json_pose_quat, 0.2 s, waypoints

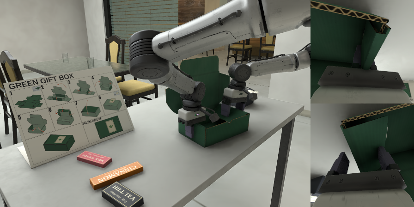R 493 -29 64, -1 14 -99, -7 99 14, 78. L 477 195 29, 0 0 -100, -9 100 0, 9. Base. Camera -226 707 458, 84 -43 -33, -46 -89 -3
{"right": {"position": [0.493, -0.029, 0.064], "rotation": [0.002, 0.037, -0.997, -0.071], "gripper": 0.078}, "left": {"position": [0.477, 0.195, 0.029], "rotation": [0.000, -0.043, 0.999, 0.001], "gripper": 0.009}, "base": [0.000, 0.000, 0.000]}

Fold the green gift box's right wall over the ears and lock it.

{"right": {"position": [0.493, -0.031, 0.063], "rotation": [0.001, 0.037, -0.997, -0.068]}, "left": {"position": [0.475, 0.195, 0.023], "rotation": [0.000, -0.039, 0.999, 0.001], "gripper": 0.006}}
